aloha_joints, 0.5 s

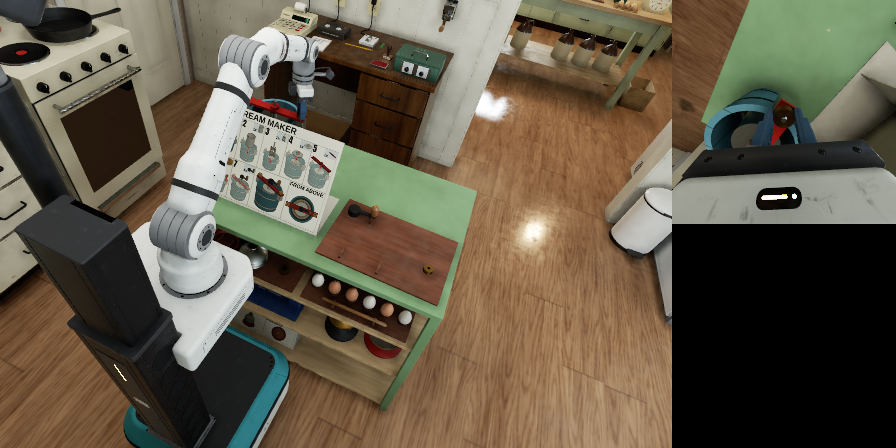R joints -4 44 68 0 68 54, 720 45 986, 0 0 -100, -76 -64 0, 29. Torso joints 484. Base. Camera -371 -485 1751, 65 20 -73, 41 -91 11
[-0.068, 0.769, 1.193, 0.000, 1.179, 0.939, 0.26, 0.484, 0.000, 0.000, 0.000]

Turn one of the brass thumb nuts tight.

[-0.068, 0.771, 1.192, 0.000, 1.179, 1.918, 0.00, 0.484, 0.000, 0.000, 0.000]
